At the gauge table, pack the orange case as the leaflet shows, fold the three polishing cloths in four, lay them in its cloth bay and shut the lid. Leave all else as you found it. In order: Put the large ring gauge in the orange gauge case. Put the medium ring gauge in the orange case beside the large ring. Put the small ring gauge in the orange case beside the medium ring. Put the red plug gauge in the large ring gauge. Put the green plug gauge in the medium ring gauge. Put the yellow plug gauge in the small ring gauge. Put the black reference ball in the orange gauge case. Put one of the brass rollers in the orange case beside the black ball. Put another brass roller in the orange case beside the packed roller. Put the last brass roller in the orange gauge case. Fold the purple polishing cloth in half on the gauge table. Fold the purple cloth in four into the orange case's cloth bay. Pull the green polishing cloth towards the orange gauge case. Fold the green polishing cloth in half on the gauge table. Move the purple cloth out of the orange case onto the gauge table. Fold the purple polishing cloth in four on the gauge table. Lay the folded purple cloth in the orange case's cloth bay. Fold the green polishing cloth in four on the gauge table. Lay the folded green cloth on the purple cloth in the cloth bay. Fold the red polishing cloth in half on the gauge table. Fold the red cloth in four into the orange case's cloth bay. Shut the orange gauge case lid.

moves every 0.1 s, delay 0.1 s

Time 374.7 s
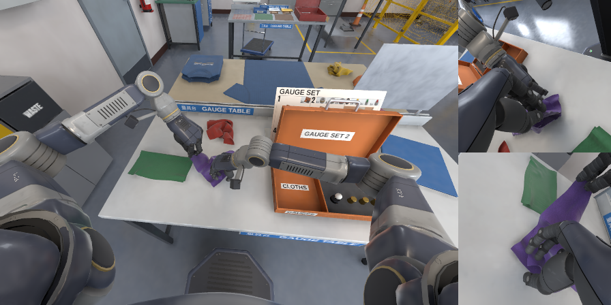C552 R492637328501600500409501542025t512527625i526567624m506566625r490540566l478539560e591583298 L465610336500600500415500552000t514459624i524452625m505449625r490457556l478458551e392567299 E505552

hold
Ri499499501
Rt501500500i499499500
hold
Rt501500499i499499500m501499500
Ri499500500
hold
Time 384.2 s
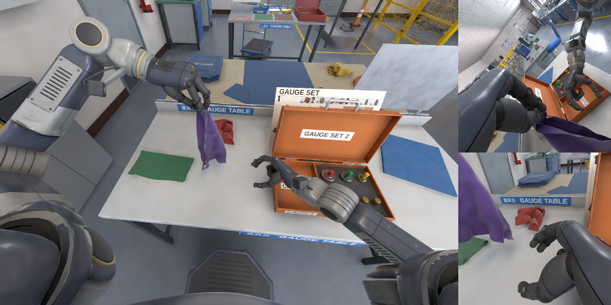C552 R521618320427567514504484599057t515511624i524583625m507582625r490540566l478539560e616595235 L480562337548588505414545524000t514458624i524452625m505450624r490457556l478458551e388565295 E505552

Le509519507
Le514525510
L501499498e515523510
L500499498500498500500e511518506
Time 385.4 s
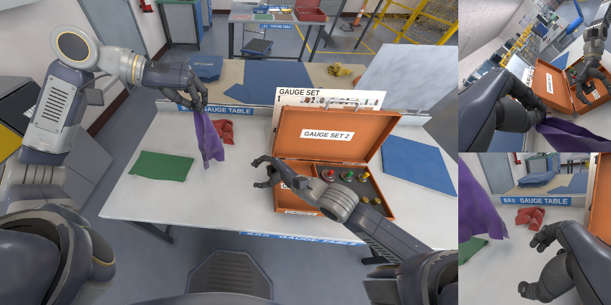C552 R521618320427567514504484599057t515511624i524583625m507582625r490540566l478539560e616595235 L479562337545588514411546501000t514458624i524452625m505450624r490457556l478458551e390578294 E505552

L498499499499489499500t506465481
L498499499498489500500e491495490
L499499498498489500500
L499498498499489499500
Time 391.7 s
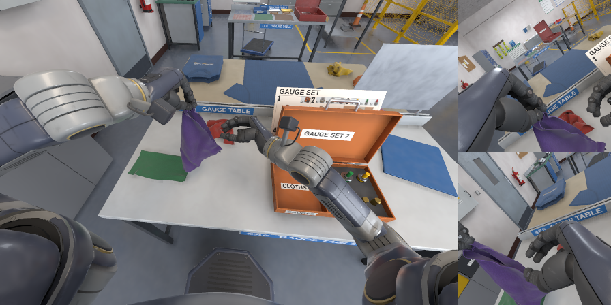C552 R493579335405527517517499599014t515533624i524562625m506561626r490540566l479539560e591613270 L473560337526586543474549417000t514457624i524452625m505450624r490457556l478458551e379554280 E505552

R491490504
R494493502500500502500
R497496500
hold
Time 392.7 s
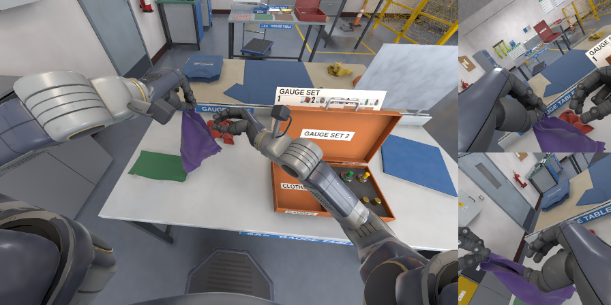C552 R489575337404523517518500598014t515532624i524562625m506562625r490540566l479539560e588613275 L473560337527586543474549417000t514457624i524452625m505450624r490457556l478458551e379554280 E505552

R493496504501501501500e496496509
R492496503
R491497502
R490498501
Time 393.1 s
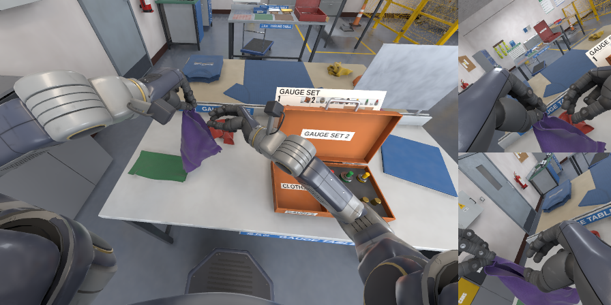C552 R486573339404522518518500598014t515532624i524562625m506562625r490540566l479539560e586611278 L473560337527586543474549417000t514457624i524452625m505450624r490457556l478458551e379554280 E505552

R489500501
R488500501
R488500501
R489501501
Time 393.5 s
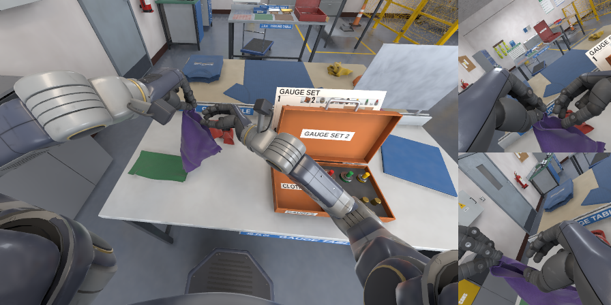C552 R481573340404522518518500598014t515532624i524562625m506562625r490540566l479539560e582611282 L473560337527586543474549417000t514457624i524452625m505450624r490457556l478458551e379554280 E505552

R491502501
R495502500
R499503499
R501505499
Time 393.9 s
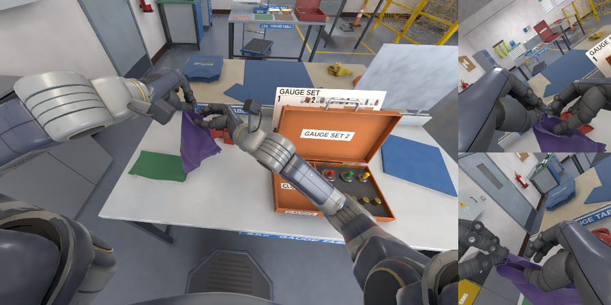C552 R477574341404522518518500598014t515532624i524562625m506562625r490540566l479539560e579612283 L473560337527586543474549417000t514457624i524452625m505450624r490457556l478458551e379554280 E505552

R502508499
R502511499e504504492
R503512499
R504511499
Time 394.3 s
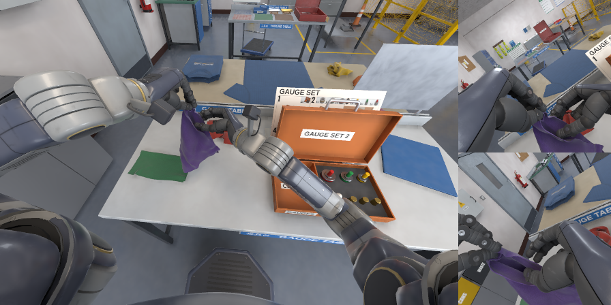C552 R477578341404522518518500598014t515532624i524562625m506562625r490540566l479539560e579614281 L473560337527586543474549417000t514457624i524452625m505450624r490457556l478458551e379554280 E505552

R503510499
R502510499
R503510499
R504510499
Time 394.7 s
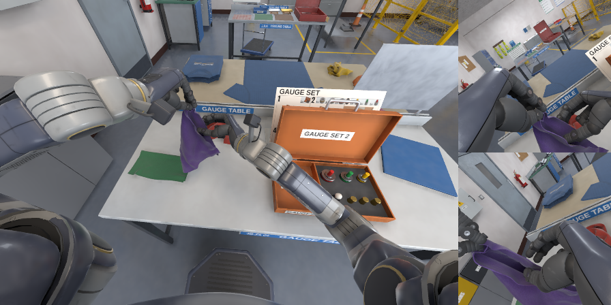C552 R478583341404522518518500598014t515532624i524562625m506562625r490540566l479539560e580616276 L473560337527586543474549417000t514457624i524452625m505450624r490457556l478458551e379554280 E505552

R503509499
R503509499
R503510499
R504509500
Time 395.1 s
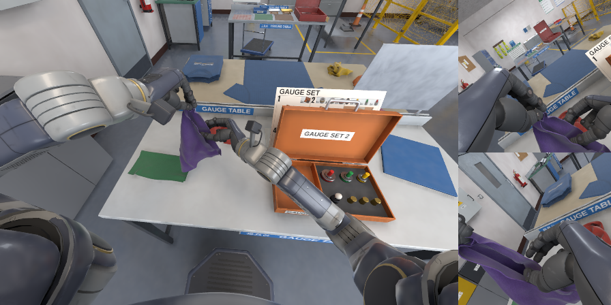C552 R479587341404522518518500598014t515532624i524562625m506562625r490540566l479539560e580619272 L473560337527586543474549417000t514457624i524452625m505450624r490457556l478458551e379554280 E505552

R503507499
R502505499
R502503499
hold
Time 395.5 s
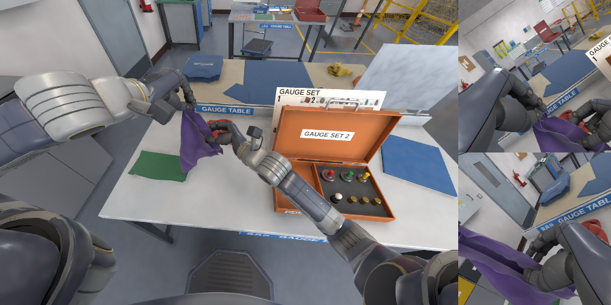C552 R480591341404522518518500598014t515532624i524562625m506562625r490540566l479539560e581620269 L473560337527586543474549417000t514457624i524452625m505450624r490457556l478458551e379554280 E505552

R501500499
hold
hold
hold
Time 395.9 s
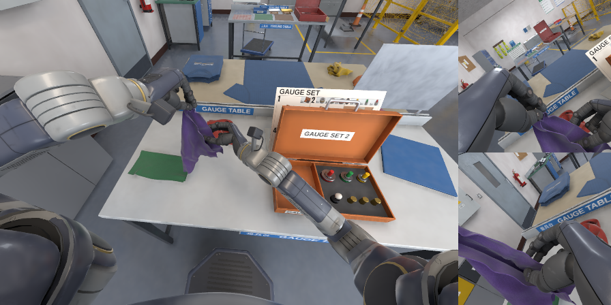C552 R480591341404522518518500598014t515532624i524562625m506562625r490540566l479539560e581620268 L473560337527586543474549417000t514457624i524452625m505450624r490457556l478458551e379554280 E505552

hold
hold
R501499499
hold
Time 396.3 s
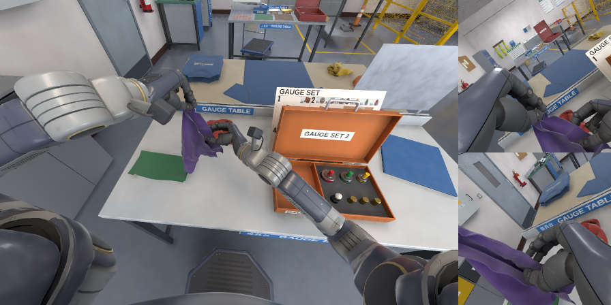C552 R480591341404522518518500598014t515532624i524562625m506562625r490540566l479539560e581620268 L473560337527586543474549417000t514457624i524452625m505450624r490457556l478458551e379554280 E505552

hold
hold
hold
hold
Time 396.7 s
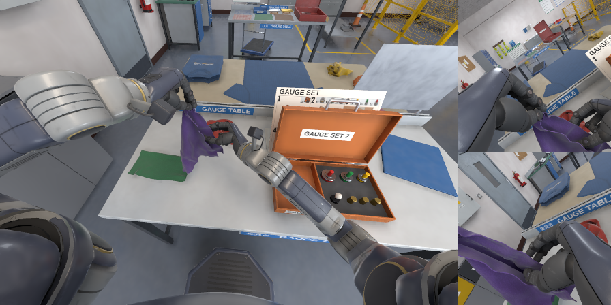C552 R480591341404522518518500598014t515532624i524562625m506562625r490540566l479539560e581620268 L473560337527586543474549417000t514457624i524452625m505450624r490457556l478458551e379554280 E505552

hold
hold
hold
hold
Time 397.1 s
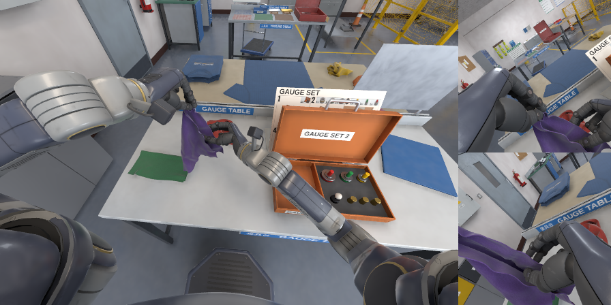C552 R480591341404522518518500598014t515532624i524562625m506562625r490540566l479539560e581620268 L473560337527586543474549417000t514457624i524452625m505450624r490457556l478458551e379554280 E505552

hold
hold
hold
hold
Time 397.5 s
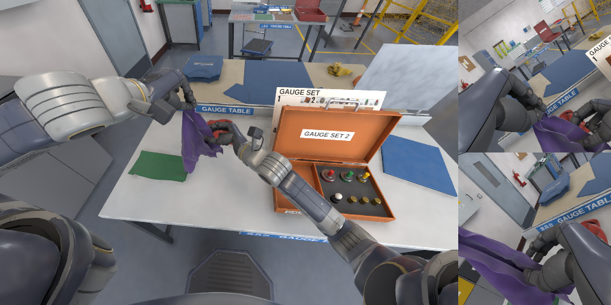C552 R480591341404522518518500598014t515532624i524562625m506562625r490540566l479539560e581620268 L473560337527586543474549417000t514457624i524452625m505450624r490457556l478458551e379554280 E505552

hold
hold
hold
hold
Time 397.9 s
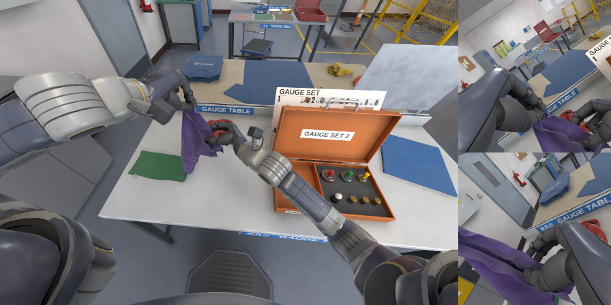C552 R480591341404522518518500598014t515532624i524562625m506562625r490540566l479539560e581620268 L473560337527586543474549417000t514457624i524452625m505450624r490457556l478458551e379554280 E505552

R501502498
R502505498e504499498
R503507499e505499497
R505509499e504501494
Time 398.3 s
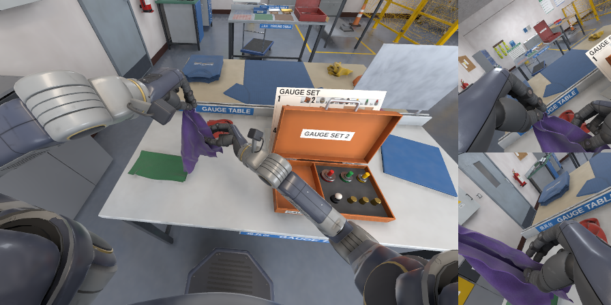C552 R481593341404522518518500598014t515532624i524562625m506562625r490540566l479539560e582620267 L473560337527586543474549417000t514457624i524452625m505450624r490457556l478458551e379554280 E505552

R504511499e503502492
R504511499499500499500e502501492
R504510499e502501492
R504511498500499500500e503502493
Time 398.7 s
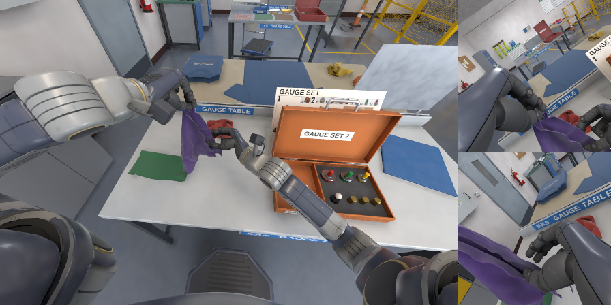C552 R482599341404523518518500598014t515532624i524562625m506562625r490540566l479539560e583621263 L473560337527586543474549417000t514457624i524452625m505450624r490457556l478458551e379554280 E505552

R504511499e504502493
R504510499e503501493
R504510499e503500493
R505510499e504500494
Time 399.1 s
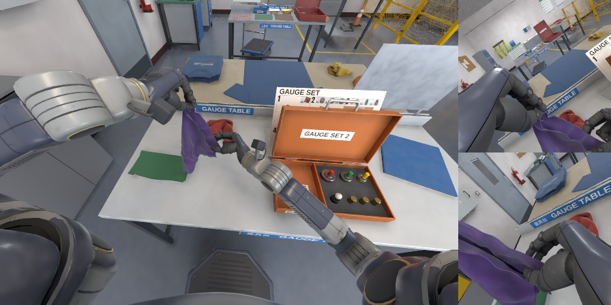C552 R484603341404523517518500598014t515532624i524562625m506562625r490540566l479539560e584622261 L473560337527586543474549417000t514457624i524452625m505450624r490457556l478458551e379554280 E505552

R504509499e504500495
R503508499e503500496
R503506499e502499497
R502504499e502499499
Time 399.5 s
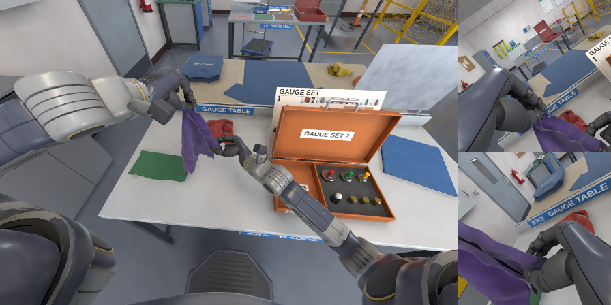C552 R485607341404522517517500598014t515532624i524562625m506562625r490540566l479539560e585622258 L473560337527586543474549417000t514457624i524452625m505450624r490457556l478458551e379554280 E505552

Re501499500
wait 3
Rt500502500i500498500m500498500
Rt500505500i500495500m500495500
Ri500495500m500495500
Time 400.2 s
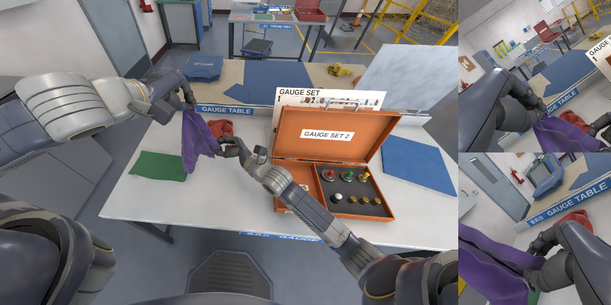C552 R486608341404523517518500598014t515533624i524562625m506561625r490540566l479539560e586622257 L473560337527586543474549417000t514457624i524452625m505450624r490457556l478458551e379554280 E505552

Rt500505500i500494500m500495500
Rt500504500i500494500m500495500
Rt500504500i500494500m500495500
Rt500504500i500494500m500494500
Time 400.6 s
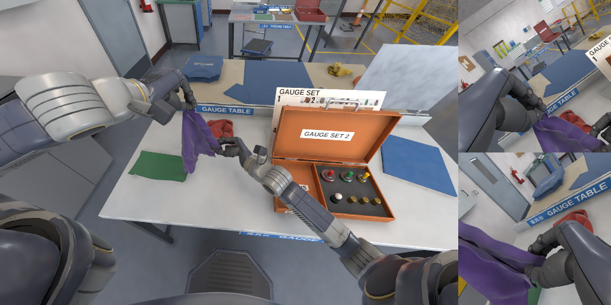C552 R486608341404523517517500598000t515539624i524554626m506554626r490540566l479539560e586622257 L473560337527586543474549417000t514457624i524452625m505450624r490457556l478458551e379554280 E505552

Rt500505500i500494499m500494500
Rt500507499i499494498m500493499
Rt501506499i499496499m500497498
Rt502516495i497492497m499492495r500500499l500500498
